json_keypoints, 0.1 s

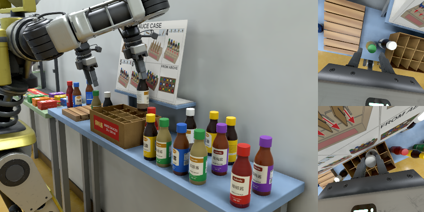R 443 -105 246, 25 -7 -97, -27 -96 0, 29. L 376 192 187, 26 0 -97, -1 -100 0, 50. Base. Camera -213 -1031 390, 61 76 -23, 78 -62 0
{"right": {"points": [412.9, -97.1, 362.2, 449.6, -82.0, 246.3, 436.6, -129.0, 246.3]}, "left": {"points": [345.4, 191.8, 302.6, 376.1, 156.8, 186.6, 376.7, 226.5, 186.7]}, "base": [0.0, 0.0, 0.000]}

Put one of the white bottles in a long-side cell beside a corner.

{"right": {"points": [412.0, -96.4, 344.9, 445.0, -94.5, 229.1, 439.4, -115.0, 229.1]}, "left": {"points": [345.2, 191.7, 302.9, 375.9, 156.7, 186.9, 376.6, 226.4, 187.0]}, "base": [-0.1, 0.0, 0.000]}
